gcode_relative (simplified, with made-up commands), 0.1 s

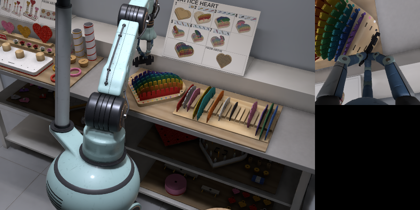R 445 425 922, -12 -1 -99, 32 95 -5, 1, tips 0 -11 146, 6 4 146, -6 4 146. Base. Camera -546 -914 1906, 49 62 -61, 78 -62 0

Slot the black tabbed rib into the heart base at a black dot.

G91 G1 X-0.3 Y0.5 Z-12.5 A0.0 B0.0 C0.0 S0.0
